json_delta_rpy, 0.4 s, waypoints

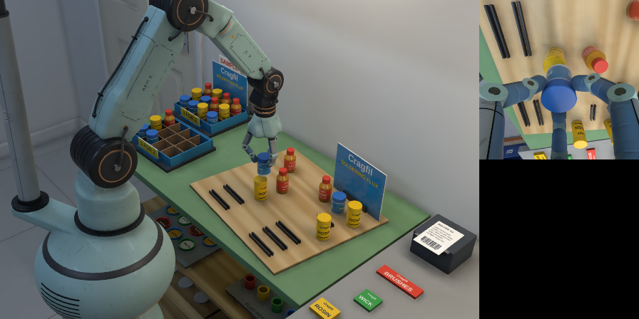R 424 -196 154, 1 -1 -100, 42 -91 1, 34, tips 0 -25 146, 21 12 146, -22 13 146. Base. Camera -823 -794 1064, 73 40 -55, 48 -88 0

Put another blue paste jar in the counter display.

{"arm": {"position": {"x": 29.2, "y": 99.1, "z": 0.5}, "rotation": {"roll": 0.3, "pitch": 0.1, "yaw": 0.0}, "grip": 0.14, "thumb": {"thumb_x": 0.0, "thumb_y": 9.2, "thumb_z": -3.7}, "index": {"index_x": -12.4, "index_y": -7.3, "index_z": -5.2}, "middle": {"middle_x": 12.0, "middle_y": -9.0, "middle_z": -6.0}}, "base": {"forward": 0.0, "left": -0.1, "turn_left": 0.0}}
